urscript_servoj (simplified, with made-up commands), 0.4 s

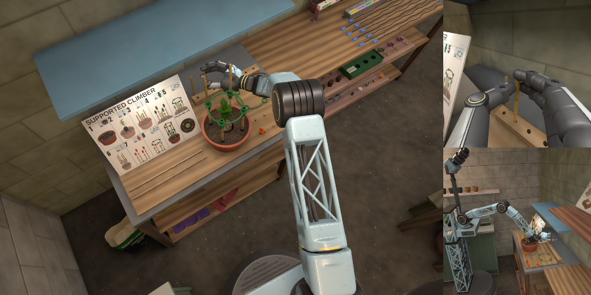R joints 19 67 -1 75 -70 -62 127, 1019 -98 1037, 77 61 -20, 62 -78 -1, 4, tips 0 -14 175, 30 0 173, 0 14 179, -30 111 167. Torso joints 638. Base. Camera 209 182 2051, 40 -16 -90, -44 -90 -3
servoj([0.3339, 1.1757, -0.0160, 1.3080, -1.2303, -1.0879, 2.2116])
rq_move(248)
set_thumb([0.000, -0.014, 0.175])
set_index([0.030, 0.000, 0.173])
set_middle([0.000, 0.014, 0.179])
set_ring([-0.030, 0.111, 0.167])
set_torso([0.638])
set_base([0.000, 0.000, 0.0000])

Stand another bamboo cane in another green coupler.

servoj([0.3744, 1.0968, -0.0343, 1.3802, -1.2545, -1.1151, 2.2286])
rq_move(255)
set_thumb([0.000, -0.003, 0.171])
set_middle([0.000, -0.002, 0.172])
set_ring([-0.030, 0.098, 0.174])
set_base([0.000, 0.000, -0.0002])
